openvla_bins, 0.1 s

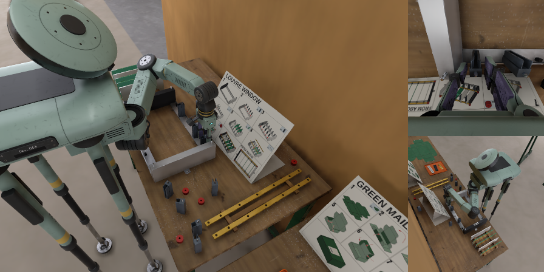R 8 7 1092, 0 69 72, -47 -64 61, 36. Base. Camera 871, 0 -69 -72

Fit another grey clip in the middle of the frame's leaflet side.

128 124 123 128 128 128 77 128 128 128
